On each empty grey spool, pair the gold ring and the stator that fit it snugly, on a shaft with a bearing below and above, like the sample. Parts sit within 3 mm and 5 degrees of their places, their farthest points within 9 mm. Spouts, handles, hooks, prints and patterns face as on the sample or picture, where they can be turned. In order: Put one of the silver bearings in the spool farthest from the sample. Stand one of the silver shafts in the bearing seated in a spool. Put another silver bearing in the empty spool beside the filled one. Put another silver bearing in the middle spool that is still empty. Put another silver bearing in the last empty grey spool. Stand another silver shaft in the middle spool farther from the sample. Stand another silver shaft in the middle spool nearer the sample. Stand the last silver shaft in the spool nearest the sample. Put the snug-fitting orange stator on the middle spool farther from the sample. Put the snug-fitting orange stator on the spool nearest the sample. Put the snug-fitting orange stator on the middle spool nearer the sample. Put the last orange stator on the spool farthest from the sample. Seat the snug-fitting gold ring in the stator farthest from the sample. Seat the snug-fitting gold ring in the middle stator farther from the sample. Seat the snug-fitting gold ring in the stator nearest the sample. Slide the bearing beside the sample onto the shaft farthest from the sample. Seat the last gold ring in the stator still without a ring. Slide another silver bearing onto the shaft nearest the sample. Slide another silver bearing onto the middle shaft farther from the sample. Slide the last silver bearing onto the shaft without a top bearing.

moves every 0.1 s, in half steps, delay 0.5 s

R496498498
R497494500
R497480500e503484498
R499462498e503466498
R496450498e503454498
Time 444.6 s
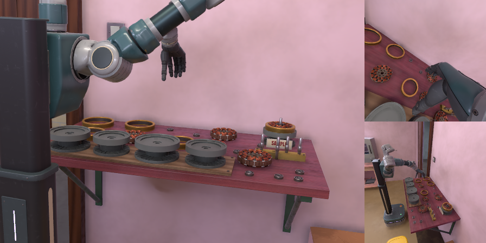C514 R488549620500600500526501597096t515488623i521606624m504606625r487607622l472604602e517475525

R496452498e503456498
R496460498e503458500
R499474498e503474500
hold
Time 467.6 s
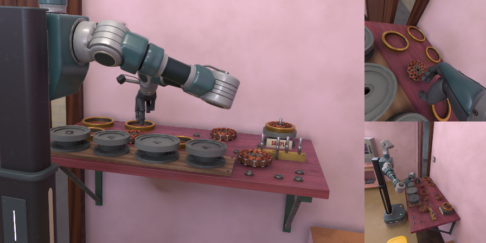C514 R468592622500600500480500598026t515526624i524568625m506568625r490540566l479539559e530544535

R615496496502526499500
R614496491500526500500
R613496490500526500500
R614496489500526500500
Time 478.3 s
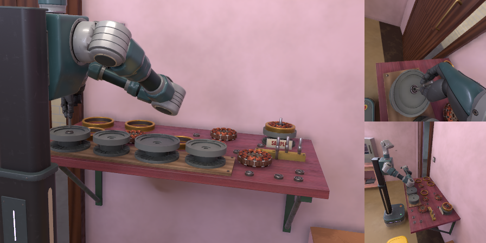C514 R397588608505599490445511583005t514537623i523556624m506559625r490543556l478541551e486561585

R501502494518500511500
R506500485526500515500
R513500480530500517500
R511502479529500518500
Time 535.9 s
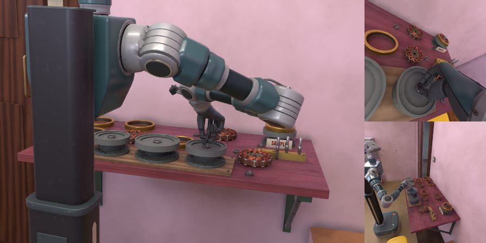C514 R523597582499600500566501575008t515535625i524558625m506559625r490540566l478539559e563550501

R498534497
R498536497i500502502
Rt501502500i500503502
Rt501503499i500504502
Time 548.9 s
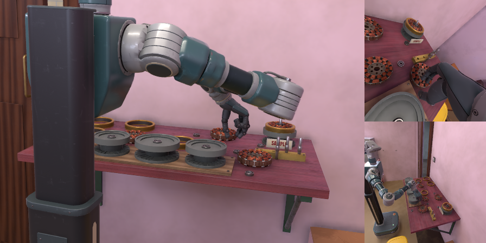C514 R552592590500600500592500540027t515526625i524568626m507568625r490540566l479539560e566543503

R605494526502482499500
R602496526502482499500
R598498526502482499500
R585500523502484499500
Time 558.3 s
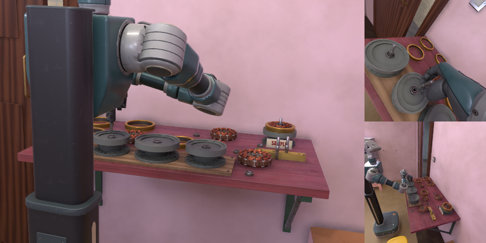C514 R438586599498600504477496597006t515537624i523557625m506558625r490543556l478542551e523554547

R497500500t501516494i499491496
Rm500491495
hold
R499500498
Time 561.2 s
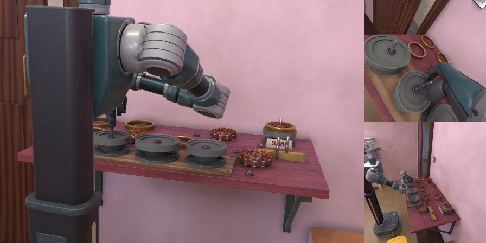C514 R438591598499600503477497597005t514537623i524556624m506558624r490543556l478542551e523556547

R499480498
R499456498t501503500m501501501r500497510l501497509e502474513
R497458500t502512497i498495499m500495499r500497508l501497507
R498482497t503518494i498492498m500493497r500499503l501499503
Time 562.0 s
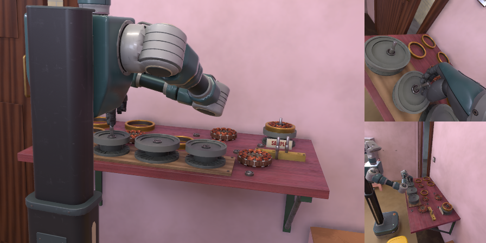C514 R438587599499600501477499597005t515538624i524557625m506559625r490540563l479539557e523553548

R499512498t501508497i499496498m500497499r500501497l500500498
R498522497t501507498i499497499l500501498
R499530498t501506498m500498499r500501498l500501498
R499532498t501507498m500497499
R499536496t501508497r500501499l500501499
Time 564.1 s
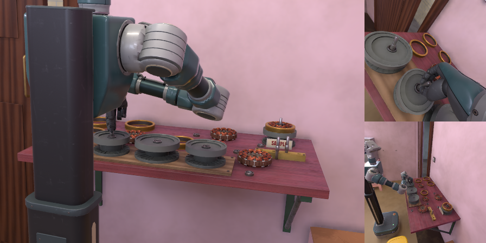C514 R438595599499600501477499597010t515533624i523562625m506556621r490541561l479540555e523557546

R601470504500516500500r500500502
R612492506499516498500m500499500
R616506505499518498500
R614506504500518500500e571490441
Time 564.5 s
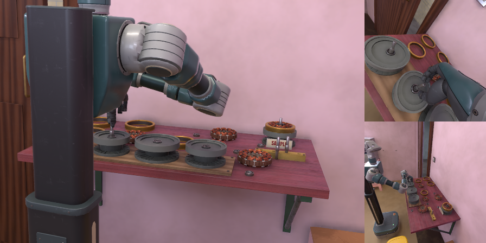C514 R441586599499600501478499598028t515526624i523568625m506570625r490540564l479539559e525552547

R614506504500518500500e570484440
R615506506500518500500e564480439
R615506506500518500500
R615506503500518500500
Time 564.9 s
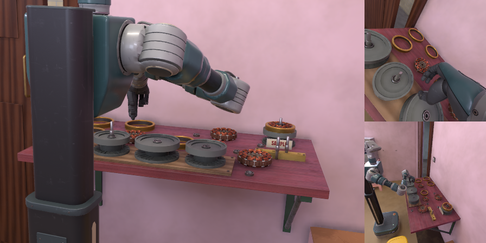C514 R463582600499600500490499599027t515526624i523568625m506568625r490540566l478539560e540550538

R615506503499518498500
R616506505499518498500
R615506506500518500500
R615506506502518499500
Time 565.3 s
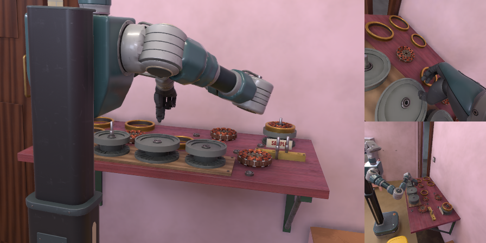C514 R487584602498600501503500600027t515526624i523568625m506568625r490540566l478539560e553546526

R614506504502518499500e526478455
R614506504500518500500
R615504503500518500500
R615506503499518498500
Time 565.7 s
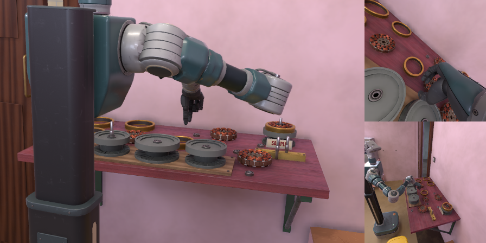C514 R512585603498600500516500599027t515526624i523568625m506568625r490540566l478539560e561544514

R614506504500518497500
R614506504502518499500
R614504504502518499500
R614504504500518500500e504490495
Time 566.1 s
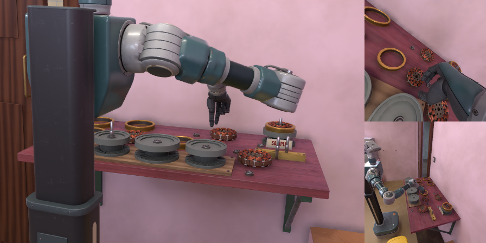C514 R536587604498600500528500596027t515526624i523568625m506568625r490540566l478539560e566540505

R614504504500518500500e502488503
R614504504502518499500
R611506504502518499500
R604506504502518499500
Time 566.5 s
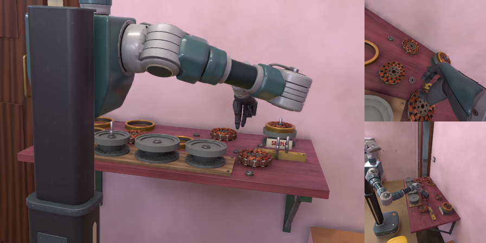C514 R560588606499600501540500592027t515526624i523568625m506568625r490540566l478539560e568538501

R587510502499514498500
R565514503499510498500
R543514500500508497500
R523512500502506499500
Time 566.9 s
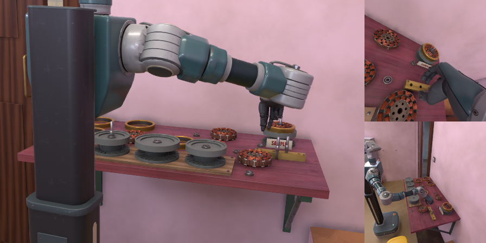C514 R584589607498600501551500586027t515526624i523568625m506568625r490540566l478539560e568537502

R509506498
R500502497
hold
hold
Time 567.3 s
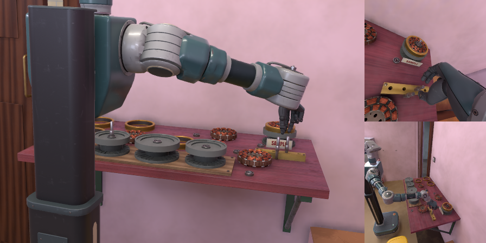C514 R599592608499600500558501581027t515526624i523568625m506568625r490540566l478539560e566538507

hold
hold
hold
R496496498
hold
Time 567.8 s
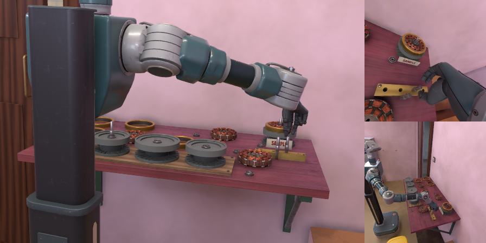C514 R601593608499600501559500581027t515526624i523568625m506568625r490540566l478539560e566538507

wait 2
R496522498
R494544499499500498500
R494554499
R496542498500500497500
R498534497
R498524497t500503500i500498500m500498500
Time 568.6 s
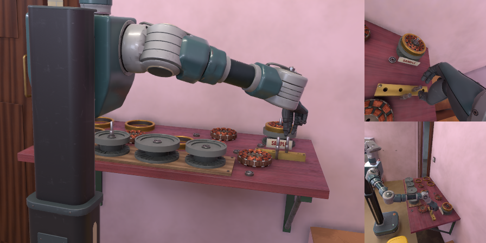C514 R601594608499600501559500580027t515526624i523568625m506568625r490540566l478539560e566539507

R496516498t500508500i500493500m500492500
R496508498t500507500m500494500
Rt500507498i500497499m500497499l501500499
R499498498t500501500i500499500m500499500l501500500
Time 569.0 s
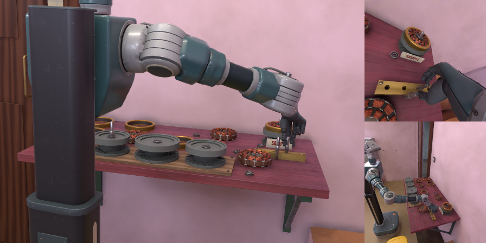C514 R600604608500600500559500581027t515526624i523568625m506568625r490540566l478539560e564542508

Rt500503500i500496500m500496500
Rt500501501i500498501m500496501
Rt500503500i500496500m500496500
Rt500506498m500498498
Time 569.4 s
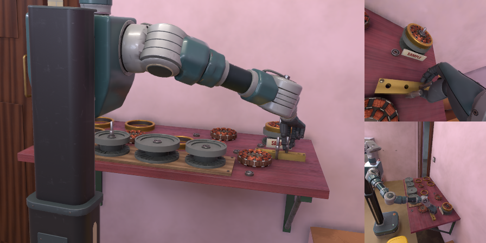C514 R600607608500600500559500581013t515533624i523561625m506562625r490540566l479539560e563544509

Rt501515494i499494497m499494496r500500497l500500498
Rt502523490i498491495m499490494l500500497
Rt502518493i498492497m499490496r500500497l501500497
Rt501513495i499494498m500491496r500500497l501501497
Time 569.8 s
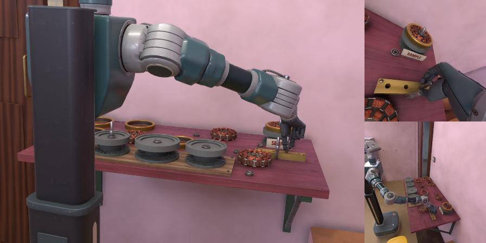C514 R600607608500600501559499581010t515534625i524559625m507559626r490540566l479539560e563544509

hold
Rr500500497l500500498
R498492497t500513495r500501497l500500498
R496486498
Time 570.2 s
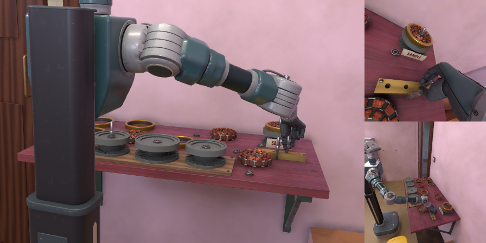C514 R600607608500600500559500581005t516538623i523557624m506560625r490540563l479539557e563544509

R496476498r500501497l500501498
R496468498e506484501
R496452498
R496432498t500516494m499490495r500501499l500501499
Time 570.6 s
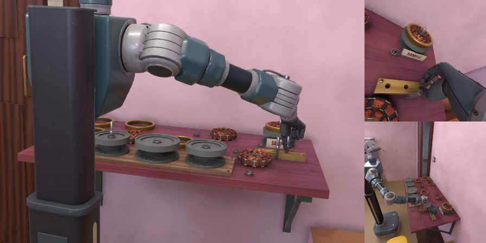C514 R600607608500600500559500581006t516537623i524557624m506560625r490540560l479540554e563543509

R482414496t500518493i498492497m499488495l500501499
R462404493500498500500t501520492i498491497m499487494r500501499l500501499
R434418489500494500500r500501499
R406446486500492500500
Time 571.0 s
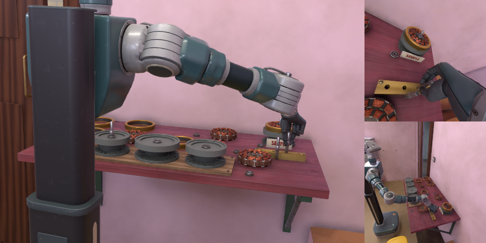C514 R600601608500600501559499581006t516537623i524557624m506560625r490541557l478541552e565540508

R387476483500490500500t501520492e509492476
R380492483500490500500e506496481
R380498483500490500500e503498488
R378498482500490500500e499506496
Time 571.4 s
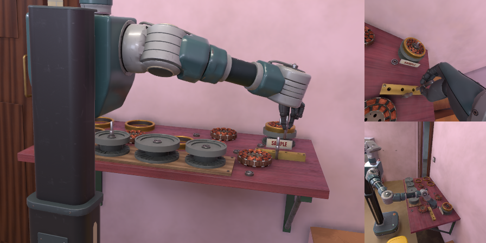C514 R594583607501600501558499582005t516538623i523556624m505559625r490542556l478542551e568535503

R378498482500490500500e497512502
R380496483500490500500e496510511
R380498483500490500500
R380496483500490500500
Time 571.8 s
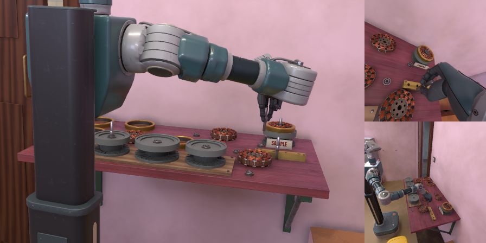C514 R570580604501600501552498585005t516538623i523556624m505559625r490543556l478542551e569534499

R378498482498490501500
R378496482500490500500
R378496482500488500500
R378498482500488500500e475518549
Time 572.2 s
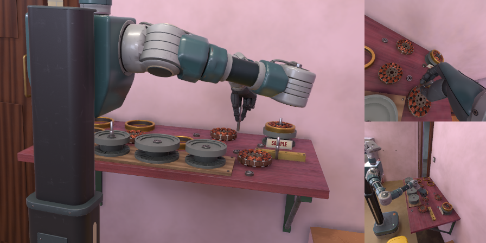C514 R546580600501600502546498589005t516538623i523556624m505559625r490543556l478542551e568536501

R381498482500490500500e469518556
R380496483500490500500t500520492e461522562
R381498482500490500500e455524564
R384498482500490500500e451524565
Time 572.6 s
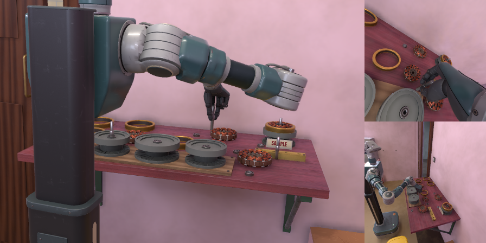C514 R521580596501600502540497592005t516538623i523556624m505559625r490543556l478542551e565540508

R400508483500492500500e451524555
R423522488500494500500e462524536
R451532492500496500500
R476530495
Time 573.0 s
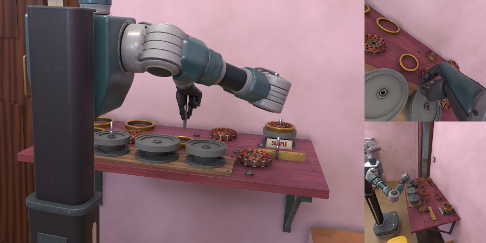C514 R497579593501600503533497594005t515538623i523556624m505559625r490543556l478542551e557545521

R490520497
hold
R497502500
hold
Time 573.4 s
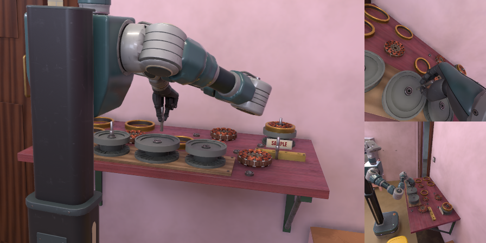C514 R481583590501600503528497596005t515538623i523556624m505559625r490543556l478542551e548550530

hold
hold
hold
hold
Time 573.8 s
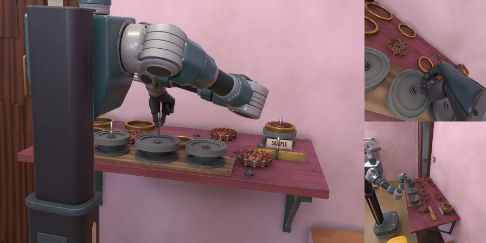C514 R480586590501600503528497596005t515538623i523556624m505559625r490543556l478542551e547551530

R500504507485500504500t499520492m500486493
R503512518470500510500
R504516522462500513500
R503518518464500512500
R502514509475500506500
R500510503491500502500
R498506501503500498500
